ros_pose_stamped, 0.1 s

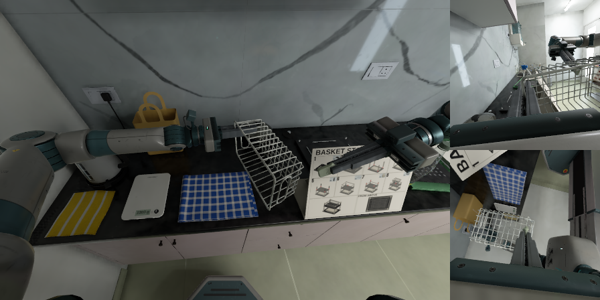R 394 -284 1198, -14 86 -48, -99 -17 -3, 3. L 570 -95 1183, 16 -99 1, -99 -16 5, 5. Base. Head 0 46. Camera 136 -2 1531, 69 0 -72, 0 -100 0
right_pose: {position: {x: 0.3942, y: -0.2839, z: 1.1976}, orientation: {x: -0.663, y: 0.550, z: 0.381, w: 0.336}}
right_gripper: {position: 0.0026}
left_pose: {position: {x: 0.5704, y: -0.0954, z: 1.1825}, orientation: {x: 0.547, y: -0.441, z: 0.531, w: 0.474}}
left_gripper: {position: 0.0054}
base: {forward: 0.0000, left: 0.0000, turn_left: 0.000}
head: {pan: -0.001, tilt: 0.801}

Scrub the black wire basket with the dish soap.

right_pose: {position: {x: 0.4027, y: -0.2801, z: 1.2003}, orientation: {x: -0.697, y: 0.536, z: 0.361, w: 0.311}}
right_gripper: {position: 0.0000}
left_pose: {position: {x: 0.5653, y: -0.0791, z: 1.1836}, orientation: {x: 0.585, y: -0.442, z: 0.504, w: 0.456}}
left_gripper: {position: 0.0000}
base: {forward: -0.0001, left: -0.0001, turn_left: 0.000}
head: {pan: -0.003, tilt: 0.801}
